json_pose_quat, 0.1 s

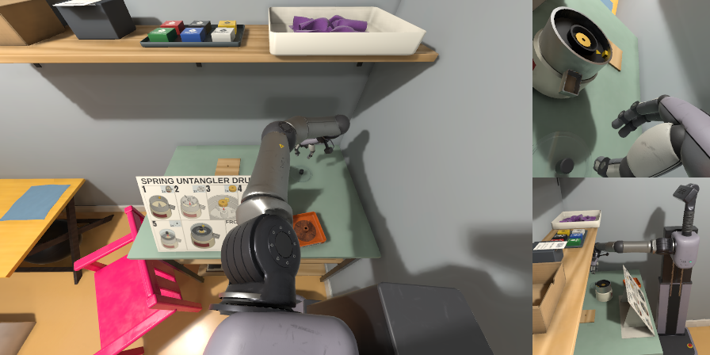R -69 -653 140, 0 0 -100, 93 -37 0, 35, tips 13 17 104, 20 65 105, 5 64 105, -8 34 56. Base. Head -86 52. Camera 54 -79 694, 5 -62 -78, -100 -7 0
{"arm": {"position": [-0.069, -0.653, 0.140], "rotation": [0.002, -0.828, -0.560, 0.000], "gripper": 0.035, "thumb": [0.013, 0.017, 0.104], "index": [0.020, 0.065, 0.105], "middle": [0.005, 0.064, 0.105], "ring": [-0.008, 0.034, 0.056]}, "base": [0.000, 0.000, 0.000], "head": [-1.497, 0.900]}

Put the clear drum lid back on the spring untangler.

{"arm": {"position": [-0.078, -0.658, 0.102], "rotation": [0.002, -0.884, -0.467, -0.001], "gripper": 0.031, "thumb": [0.013, 0.019, 0.104], "index": [0.020, 0.062, 0.105], "middle": [0.005, 0.062, 0.105], "ring": [-0.008, 0.034, 0.055]}}
